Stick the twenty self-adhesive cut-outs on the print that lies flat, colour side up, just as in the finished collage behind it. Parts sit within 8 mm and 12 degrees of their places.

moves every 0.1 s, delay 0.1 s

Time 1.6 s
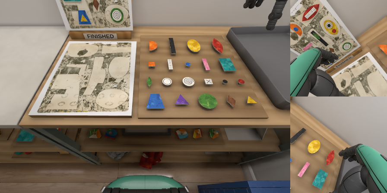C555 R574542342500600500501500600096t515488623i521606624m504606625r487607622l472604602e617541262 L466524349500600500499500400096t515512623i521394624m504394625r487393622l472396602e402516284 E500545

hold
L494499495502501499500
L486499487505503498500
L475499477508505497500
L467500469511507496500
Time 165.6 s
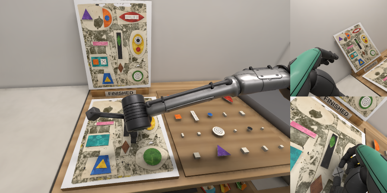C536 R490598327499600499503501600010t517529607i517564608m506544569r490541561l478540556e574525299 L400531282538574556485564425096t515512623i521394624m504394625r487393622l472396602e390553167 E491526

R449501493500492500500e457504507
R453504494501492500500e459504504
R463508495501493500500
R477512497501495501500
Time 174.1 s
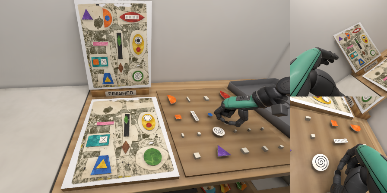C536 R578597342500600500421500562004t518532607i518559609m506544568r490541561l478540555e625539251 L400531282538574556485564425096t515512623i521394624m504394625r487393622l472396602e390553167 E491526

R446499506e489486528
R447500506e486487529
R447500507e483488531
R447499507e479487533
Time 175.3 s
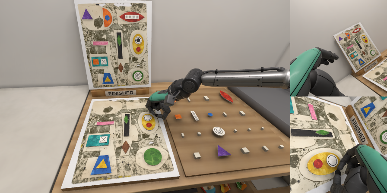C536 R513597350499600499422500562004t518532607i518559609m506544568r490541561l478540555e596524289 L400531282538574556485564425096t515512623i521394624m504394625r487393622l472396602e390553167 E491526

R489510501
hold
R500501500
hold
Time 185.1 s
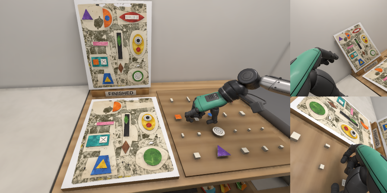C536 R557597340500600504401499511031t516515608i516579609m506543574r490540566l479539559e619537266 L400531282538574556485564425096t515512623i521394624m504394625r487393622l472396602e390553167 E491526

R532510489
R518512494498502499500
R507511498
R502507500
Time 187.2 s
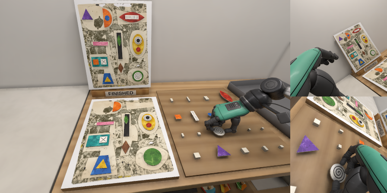C536 R572602335500600500401500515022t517520606i517572608m506543571r490540563l479539557e622540257 L400531282538574556485564425096t515512623i521394624m504394625r487393622l472396602e390553167 E491526

R473489489
R461493484
R453497480
R450499479e498496507
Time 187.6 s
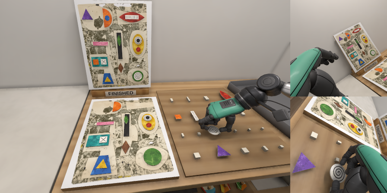C536 R562597331500600500401500515022t517520607i517572608m506543568r490541561l479540556e623539257 L400531282538574556485564425096t515512623i521394624m504394625r487393622l472396602e390553167 E491526

R449500479500500501500e495495511
R449499479e494494514
R448500478e491496518
R448499479
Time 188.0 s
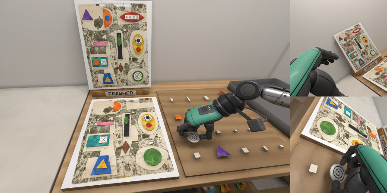C536 R540597322500600500401500514022t517520607i517572608m506543568r490541561l479540556e621537261 L400531282538574556485564425096t515512623i521394624m504394625r487393622l472396602e390553167 E491526

R448500479500501501500
R451502480
R456504482
R465508486e482494523
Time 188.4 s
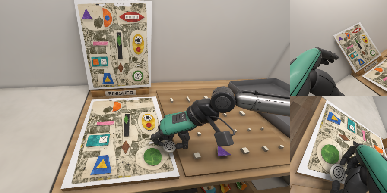C536 R518597313500600500401500515022t517520607i517572608m506543568r490541561l479540556e615536272 L400531282538574556485564425096t515512623i521394624m504394625r487393622l472396602e390553167 E491526

R478512491
R490512496
R497509498
R500505500
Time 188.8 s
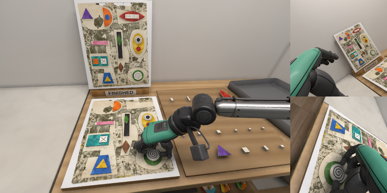C536 R508601309499600500401499515022t517520607i517572608m506543568r490541561l479540556e609534279 L400531282538574556485564425096t515512623i521394624m504394625r487393622l472396602e391553167 E491526

hold
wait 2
R500501500t500501500i500499500
R500500500t500501500i500500501
R500499500t500499500i500501500
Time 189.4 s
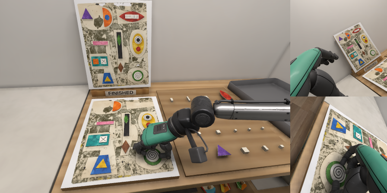C536 R508602309499600500401499515022t517520607i517572607m506543568r490541561l479540556e609535279 L400531282538574556485564425096t515512623i521394624m504394625r487393622l472396602e390553167 E491526

R501497500t500498500i500502500
R503491500t499497500i500503500
R508486500500501500500t499496500i499505500m500500502r500500502l500500501
R522487501500503500500m500500504l500499502
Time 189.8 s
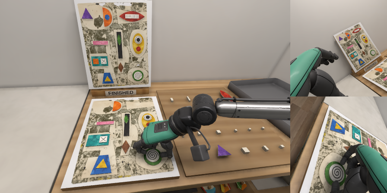C536 R508600309499600500401499515026t516518607i517574608m506543568r490541561l479540556e609534278 L400531282538574556485564425096t515512623i521394624m504394625r487393622l472396602e390553167 E491526

R536491502500505500500m500500504r499500503l500499503
R548496503500506499500m500500503
R554498503500506499500m500500502r500500502
R557500504500506500500r500500502l500500501
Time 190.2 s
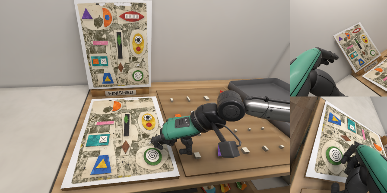C536 R522597310499600501402499522030t516516607i516578608m506543573r490541564l479539558e618536266 L400531282538574556485564425096t515512623i521394624m504394625r487393622l472396602e390553167 E491526

R557500504500507500500
R557500504499507499500r500499501
R556501503499507499500
R552503503500506500500
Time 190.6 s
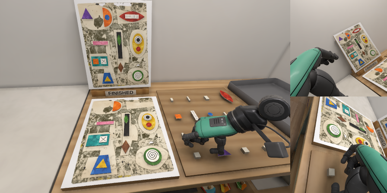C536 R549597311499600501405499532030t516516607i516578608m506543574r490540566l478539559e626541245 L400531282538574556485564425096t515512623i521394624m504394625r487393622l472396602e390553167 E491526

R546506503500505500500e502508471
R532510503500504499500e500506483
R518513502e500503491
R508510501500501499500e500500498
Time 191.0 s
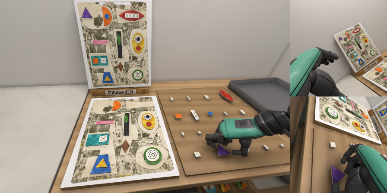C536 R565599312499600501408499539030t516516607i516578608m506543574r490540566l478539559e628544232 L400530282538574556485564425096t515512623i521394624m504394625r487393622l472396602e390553167 E491526

R503507500
R500504499
R499501500
hold
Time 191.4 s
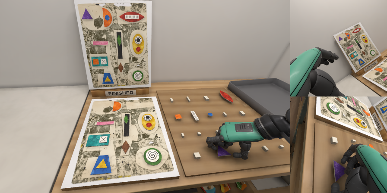C536 R567603312500600501408499539030t516516607i516578608m506543574r490540566l478539559e628544232 L400531282538574556485564425096t515512623i521394624m504394625r487393622l472396602e390553167 E491526

hold
Rt500502500i500497500
Rt501505499i501495500
R500499499i501495500
Rt501505500i501495500
Ri500495500
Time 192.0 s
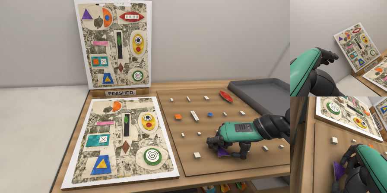C536 R567603312500600501408500539024t516520606i517573608m506543574r490540566l478539559e628544232 L400531282538574556485564425096t515512623i521394624m504394625r487393622l472396602e390553167 E491526

Rt499498500i500495500
Rt500499500i500499500
Rt500501499i500498499m500500498r500501498l501500498
Rm500500497r500500497
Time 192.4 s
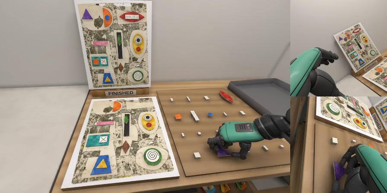C536 R566602312500600501408499539022t516520607i517570608m506543574r490540566l478539559e628544232 L400531282538574556485564425096t515512623i521394624m504394625r487393622l472396602e390553167 E491526

R501499500i500498499m500500497r500500497l500500497
R500496500t500502499i500497499m500500497r500500497
R498491501r500501498l500501498
R493487504m500500498
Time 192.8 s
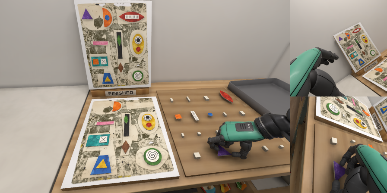C536 R566601312500600501408500539021t517521606i517570608m506543570r490540562l478539556e628544231 L400531282538574556485564425096t515512623i521394624m504394625r487393622l472396602e390553167 E491526

R480487510
R467491516
R457495521
R452498523500501500500
